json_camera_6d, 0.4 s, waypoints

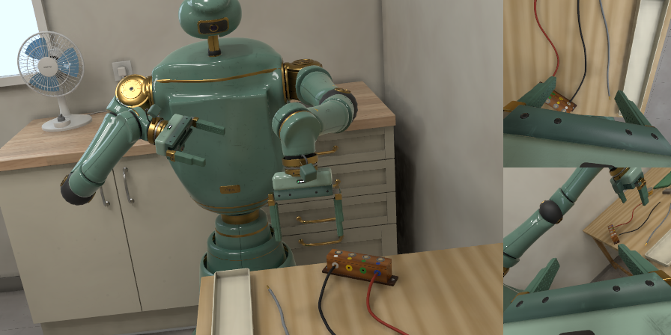R -99 -53 1445, 94 26 -24, -35 65 -67, 110. L 112 126 1175, 13 98 16, -98 10 17, 110. Camera 708, -11 -93 -35
{"right": {"position": [-0.099, -0.053, 1.445], "rotation": [0.018, -0.713, -0.701, -0.351, 0.652, -0.672], "gripper": 0.110}, "left": {"position": [0.112, 0.126, 1.175], "rotation": [-0.148, 0.181, -0.972, -0.980, 0.103, 0.168], "gripper": 0.110}}

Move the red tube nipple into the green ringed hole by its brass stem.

{"right": {"position": [-0.099, -0.053, 1.444], "rotation": [0.018, -0.714, -0.700, -0.351, 0.651, -0.673], "gripper": 0.110}, "left": {"position": [0.178, 0.101, 1.205], "rotation": [-0.306, 0.506, -0.806, -0.845, 0.246, 0.475], "gripper": 0.110}}
